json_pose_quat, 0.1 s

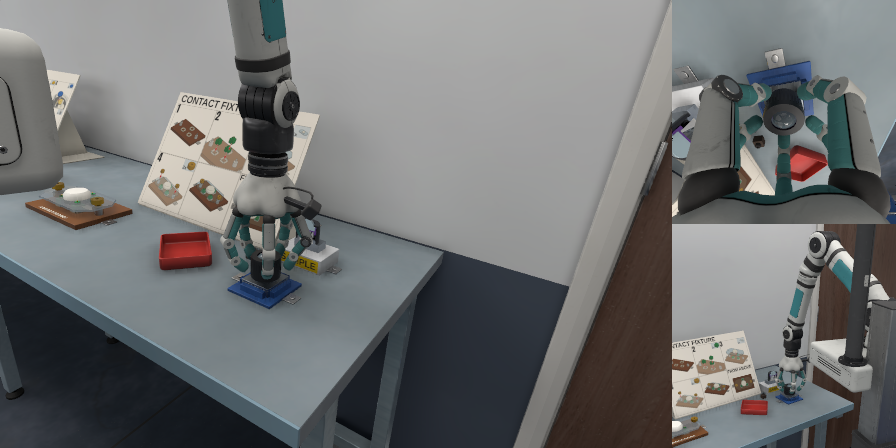R 468 131 56, 0 0 -100, -64 76 0, 60, tips 0 -37 146, 36 -11 146, 22 31 146, -23 31 146, -36 -11 146. Base. Camera 119 -357 370, 67 64 -38, 71 -69 8
{"arm": {"position": [0.468, 0.131, 0.056], "rotation": [0.002, 0.343, -0.939, 0.001], "gripper": 0.060, "thumb": [0.000, -0.037, 0.146], "index": [0.036, -0.011, 0.146], "middle": [0.022, 0.031, 0.146], "ring": [-0.023, 0.031, 0.146], "little": [-0.036, -0.011, 0.146]}, "base": [0.000, 0.000, 0.000]}

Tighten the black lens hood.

{"arm": {"position": [0.468, 0.131, 0.057], "rotation": [0.002, 0.351, -0.936, 0.002], "index": [0.035, -0.011, 0.146], "middle": [0.022, 0.030, 0.146], "little": [-0.036, -0.012, 0.146]}}
